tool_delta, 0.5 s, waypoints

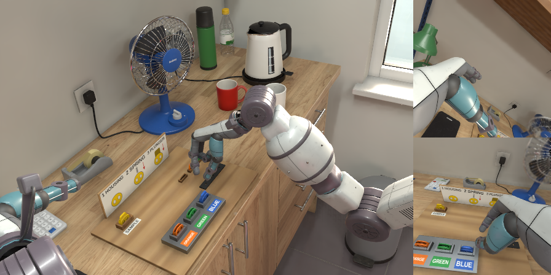R -70 771 882, -26 91 -32, -74 3 67, 5, tips 21 40 153, 24 77 155, 9 54 93. L -306 416 459, 4 37 93, 100 -1 -4, 119, tips 21 13 152, 30 -130 154, 6 -130 154. Camera 873, -5 60 80, 100 8 0

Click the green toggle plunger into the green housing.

R388605478500500501499t500500500i500500500m500500500 L500500500
